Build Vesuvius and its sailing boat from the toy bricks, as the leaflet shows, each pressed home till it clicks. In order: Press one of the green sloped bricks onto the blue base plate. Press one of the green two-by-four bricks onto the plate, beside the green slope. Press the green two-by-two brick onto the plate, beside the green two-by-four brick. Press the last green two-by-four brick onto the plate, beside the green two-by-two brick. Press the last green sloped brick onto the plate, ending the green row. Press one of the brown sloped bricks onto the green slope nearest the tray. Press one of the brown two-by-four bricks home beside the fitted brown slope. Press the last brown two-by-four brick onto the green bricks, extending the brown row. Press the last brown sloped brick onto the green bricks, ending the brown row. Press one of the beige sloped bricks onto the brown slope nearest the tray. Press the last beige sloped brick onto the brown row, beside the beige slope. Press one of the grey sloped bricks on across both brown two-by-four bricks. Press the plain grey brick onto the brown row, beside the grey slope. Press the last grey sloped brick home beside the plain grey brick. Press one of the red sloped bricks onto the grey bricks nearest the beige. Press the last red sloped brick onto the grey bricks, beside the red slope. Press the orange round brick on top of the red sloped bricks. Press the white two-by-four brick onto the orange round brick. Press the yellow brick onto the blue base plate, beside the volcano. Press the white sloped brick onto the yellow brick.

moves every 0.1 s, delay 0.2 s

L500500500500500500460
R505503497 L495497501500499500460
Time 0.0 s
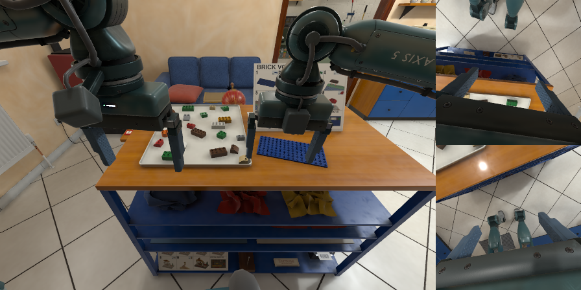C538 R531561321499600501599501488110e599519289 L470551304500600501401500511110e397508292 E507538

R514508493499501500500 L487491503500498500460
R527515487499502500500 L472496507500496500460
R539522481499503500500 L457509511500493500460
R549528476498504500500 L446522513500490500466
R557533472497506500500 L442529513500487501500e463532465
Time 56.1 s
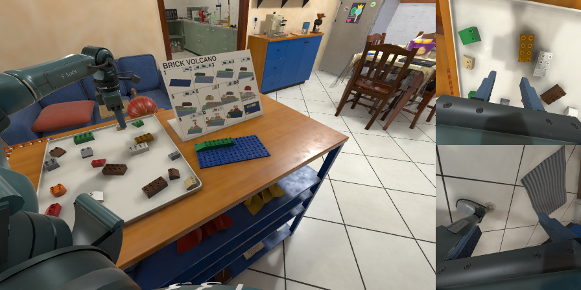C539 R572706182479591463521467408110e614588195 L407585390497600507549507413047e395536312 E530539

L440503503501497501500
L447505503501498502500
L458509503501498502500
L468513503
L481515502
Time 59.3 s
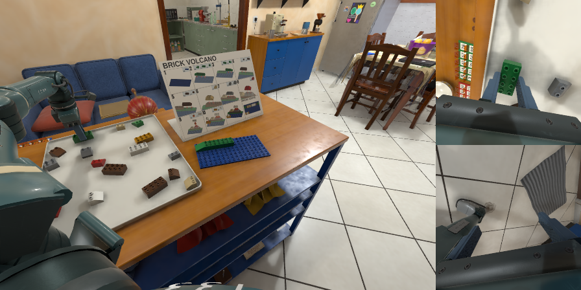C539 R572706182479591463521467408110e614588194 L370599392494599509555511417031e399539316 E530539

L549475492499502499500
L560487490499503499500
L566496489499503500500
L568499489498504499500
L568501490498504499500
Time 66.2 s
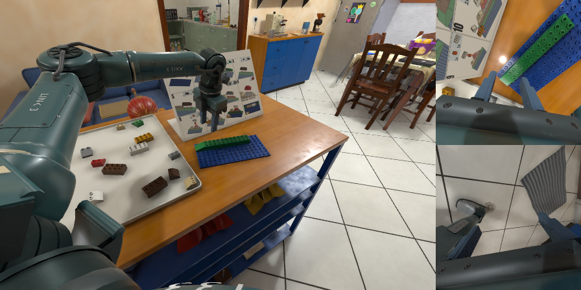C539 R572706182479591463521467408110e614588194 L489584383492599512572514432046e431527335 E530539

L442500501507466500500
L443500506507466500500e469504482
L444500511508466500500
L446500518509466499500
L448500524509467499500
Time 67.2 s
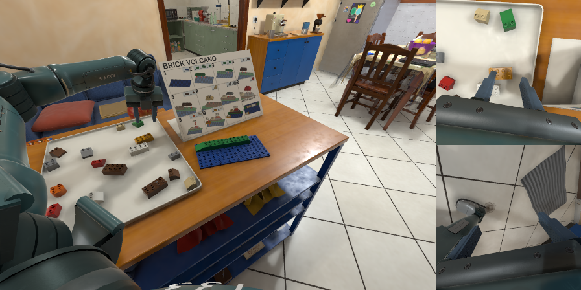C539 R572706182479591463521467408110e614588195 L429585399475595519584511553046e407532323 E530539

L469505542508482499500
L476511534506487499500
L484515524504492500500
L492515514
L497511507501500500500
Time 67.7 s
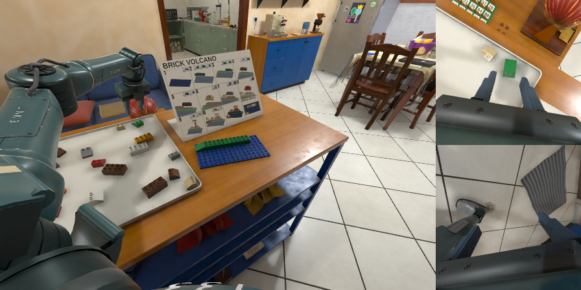C539 R572706182479591463521467408110e614588195 L412588419470593521561501579046e425535334 E530539

L500505503501500500500
L501502501
hold
L500500500
L500504499
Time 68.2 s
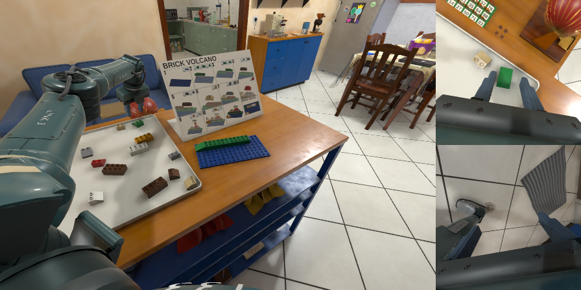C539 R572706182479591463521467408110e614588195 L411592422470593522559500581046e428537335 E530539

L501511496
L501517495500499500500
L501520496
L501519497
L500515498
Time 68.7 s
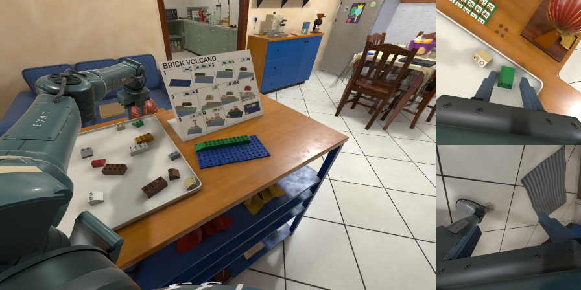C539 R572706182479591463521467408110e614588195 L411596421470593522559500581046e425538334 E530539

L500509500
hold
hold
hold
L500500500500500500460
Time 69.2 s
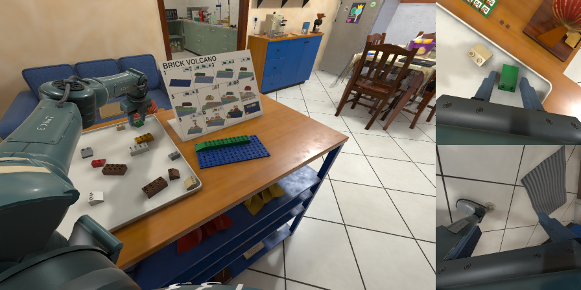C539 R572706182479591463521467408110e614588195 L411603420470593522559500581046e425541334 E530539

L500500500500500500460
L500500500500500500460
L500500500500500500467
hold
hold
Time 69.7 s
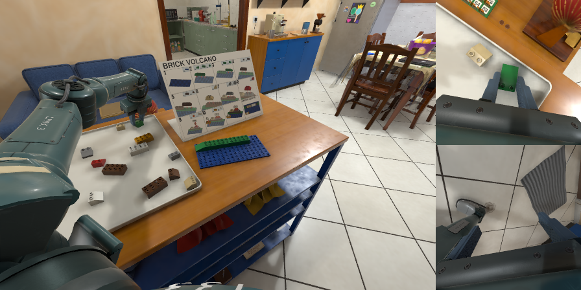C539 R572706182479591463521467408110e614588195 L412602420470593522559500581031e425541334 E530539

L500498500
L500489500
L501478498500501500500
L510469489498505499500
L520466477496510499500
L529475465494516498500
L536487458493520498500
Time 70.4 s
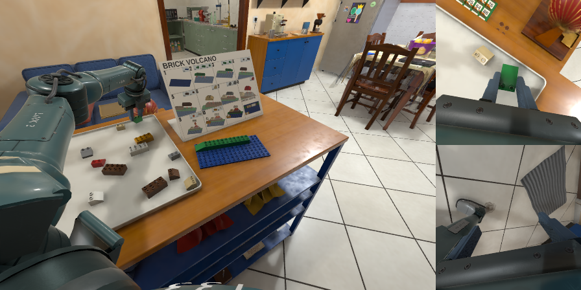C539 R572706182479591463521467408110e614588195 L414593417471593522563501578031e417535330 E530539

L540496455492524497500
L543499454492527497500
L546500458492529496500e485501488
L549500465493530496500e494499495
L553502472494531496500e502496501
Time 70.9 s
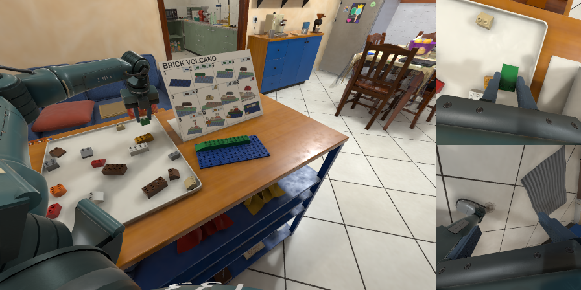C539 R572706182479591463521467408110e614588195 L432587398482596521586505551031e404534321 E530539

L555502478495533496500
L557501485497533495500
L557500491498533495500
L557500496499532495500
L557500500500532495500
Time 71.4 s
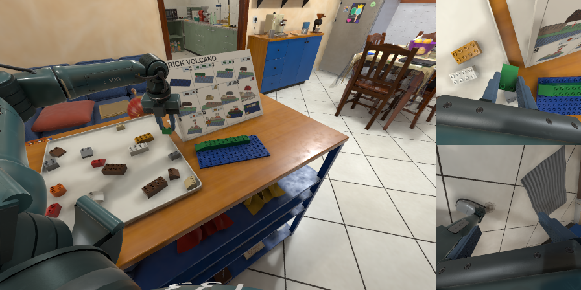C539 R572706182479591463521467408110e614588195 L459587385499598518600502496031e405532322 E530539

L558501503502532495500
L558500506503532494500
L558499508504531494500e535497516
L560500508505530494500
L561500509506528495500
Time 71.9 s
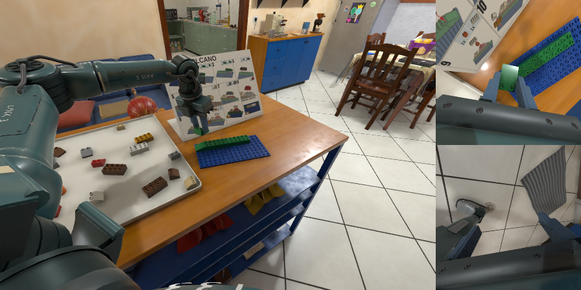C539 R572706182479591463521467408110e614588195 L492587385519597514577494437031e424531333 E530539

L561500509506527495500
L558501509506523495500
L554504508506519495500
L544510507505514496500
L533514505504510498500
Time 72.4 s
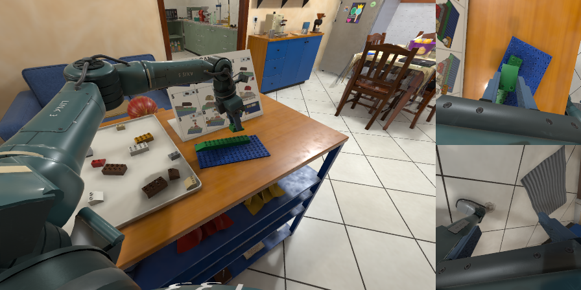C539 R572706182479591463521467408110e614588195 L523588390533594511539497408031e447534339 E530539

L520515504503506499500
L510513502
L502508501
L500503500
hold
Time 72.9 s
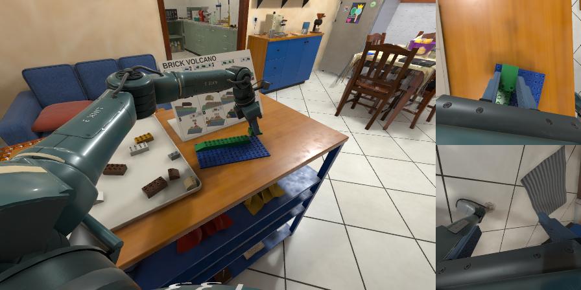C539 R572706182479591463521467408110e614588195 L536594391537592511526501404031e456538339 E530539

hold
L499503501
L499506501499500500500
L499509500
L500510499
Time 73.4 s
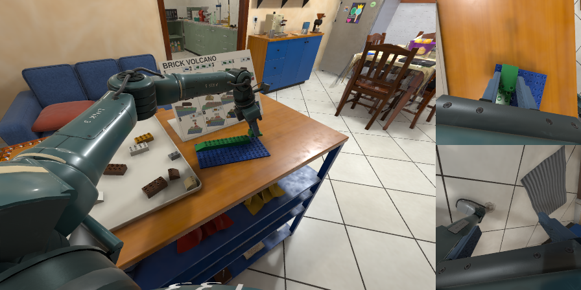C539 R572706182479591463521467408110e614588195 L536596392537592511526501404031e457539339 E530539

L499510500
L499509500
L498507500
L498506500
L499503500
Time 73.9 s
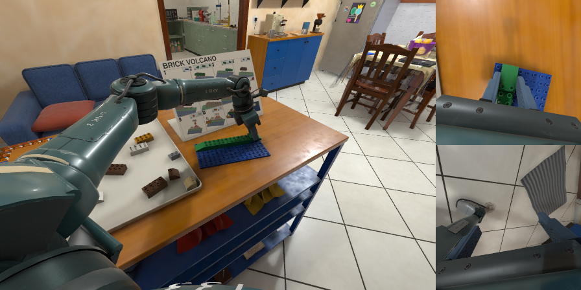C539 R572706182479591463521467408110e614588195 L536600392537592511526500404031e457541339 E530539

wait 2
L500506500500500501500
L500510500499500502500
L501514500
L501517500499500502500
L501517500
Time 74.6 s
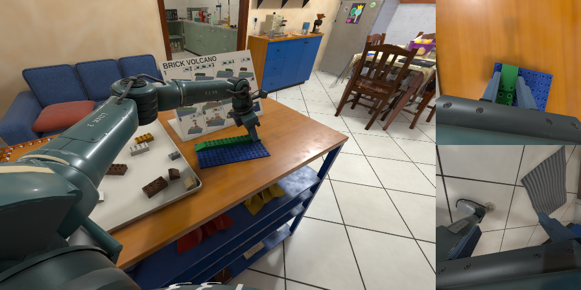C539 R572706182479591463521468408110e614588195 L536601392537592511527500404031e457542340 E530539

hold
L500512500
L500509500
L500506500500501501500
L500504500
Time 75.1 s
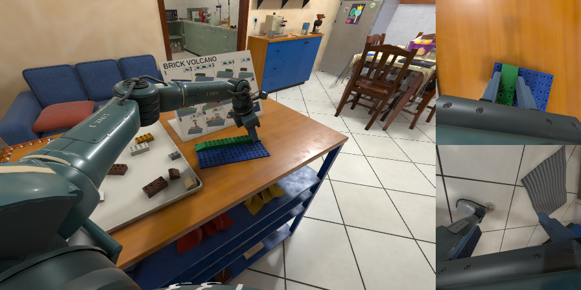C539 R572706182479591463521468408110e614588195 L536602392537592511527500404031e458542340 E530539

L500503500
L500503500500500500500
hold
hold
L499503500500500500516
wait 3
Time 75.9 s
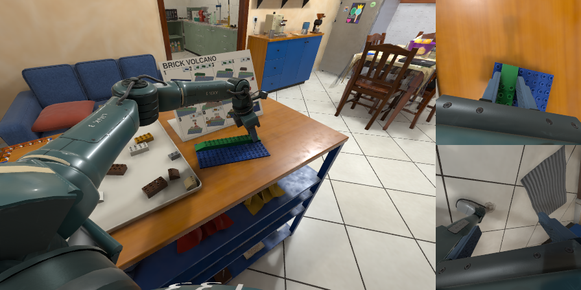C539 R572706182479591463521467408110e614588195 L535602392537592510526500404032e457542339 E530539

L501498500
L501489500
L498477500
L487466499499498501500
L474463497498496501500
